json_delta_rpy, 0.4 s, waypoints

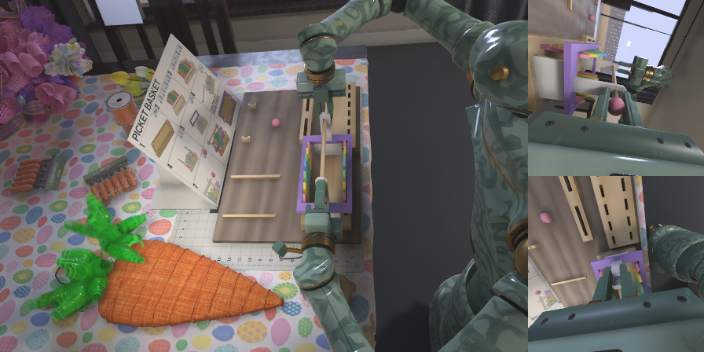R 484 -275 166, -1 -1 -100, -100 0 1, 15. L 484 -32 163, -1 -100 4, 1 4 100, 22. Base. Camera 390 654 1011, 20 -64 -74, -98 -11 -16

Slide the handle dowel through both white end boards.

{"right": {"position": {"x": -0.6, "y": 4.6, "z": 0.4}, "rotation": {"roll": 0.7, "pitch": 0.0, "yaw": 0.2}}, "left": {"position": {"x": -1.6, "y": -8.9, "z": -1.1}, "rotation": {"roll": -0.7, "pitch": -19.6, "yaw": 0.6}, "grip": 0.17}, "base": {"forward": -0.1, "left": 0.0, "turn_left": 0.0}}
